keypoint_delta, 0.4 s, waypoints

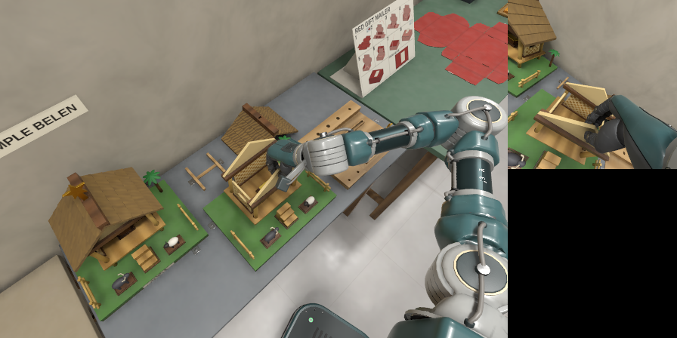R 51 649 376, -3 100 2, -65 -3 76, 3, tips 15 37 124, 24 55 126, 6 55 125, -10 40 59, -20 38 54. Base. Camera 897, -2 86 51, 100 2 0

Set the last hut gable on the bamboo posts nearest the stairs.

R500500500503501497497501504t500497500i500503500m500503500r500500500l500500500 B500500500
